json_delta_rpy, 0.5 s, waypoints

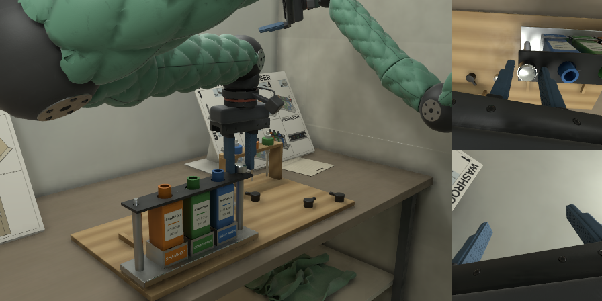R 937 -290 467, 60 76 -25, -18 44 88, 110. L 610 126 164, 0 0 -100, 20 98 -1, 35. Base. Camera 7 753 444, 69 -67 -28, -70 -72 0

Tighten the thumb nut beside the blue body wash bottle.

{"right": {"position": {"x": 0.0, "y": 0.2, "z": 0.1}}, "left": {"position": {"x": -0.2, "y": -0.2, "z": 0.3}, "rotation": {"roll": 0.1, "pitch": -0.3, "yaw": 61.8}}}
